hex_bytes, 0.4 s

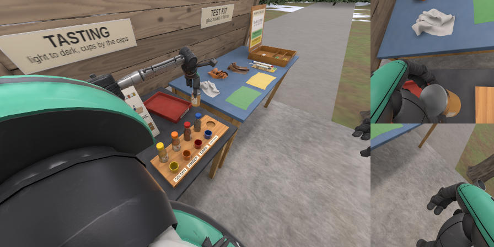R 451 273 180, 0 100 0, 60 0 80, 50, tips 15 14 124, 24 79 125, 6 79 126, -10 40 66, -21 39 59. L 50 383 595, 5 98 -17, -18 -16 -97, 42, tips 15 -17 124, 25 -75 125, 5 -74 125, -10 -43 56, -22 -42 51. Base. Head 45 45. Camera 584, -2 73 69, 100 3 0

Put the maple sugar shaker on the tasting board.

80080080080080080079C800800800800800800800800800800800800800800800B529419E97DD7CA979B7D800800800800800800800800800800800800800800800800800800800800
